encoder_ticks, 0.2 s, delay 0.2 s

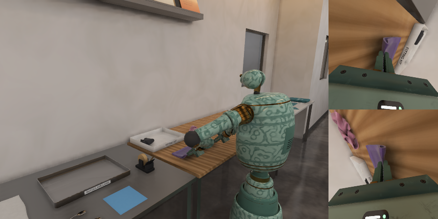R joints 39 37 -76 126 24 -105 23, 434 -128 45, 75 -1 -67, -66 1 -75, 4. L joints 61 59 -101 130 20 -83 30, 437 234 42, 74 -1 -67, 67 -1 74, 4. Torso joints 324. Base. Camera -448 1374 706, 69 -69 -22, -71 -71 -1
2491,2471,1179,3479,2326,856,2314,4,2743,2723,901,3525,2272,1108,2391,4,324,0,0,2048

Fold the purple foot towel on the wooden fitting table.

2456,2476,1143,3474,2239,874,2340,1,2690,2720,886,3520,2186,1095,2436,1,324,0,0,2048
